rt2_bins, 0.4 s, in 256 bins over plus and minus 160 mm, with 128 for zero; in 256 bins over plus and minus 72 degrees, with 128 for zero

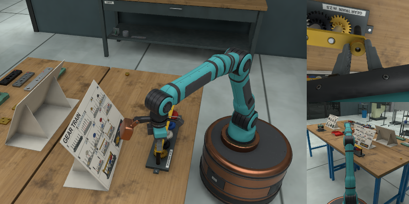R 551 668 981, 0 0 -100, -30 95 0, 26. Base. Camera 450 1477 1818, 12 -79 -60, -99 -15 0

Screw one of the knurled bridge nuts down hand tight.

0 128 128 128 128 128 44 218 128 128 128
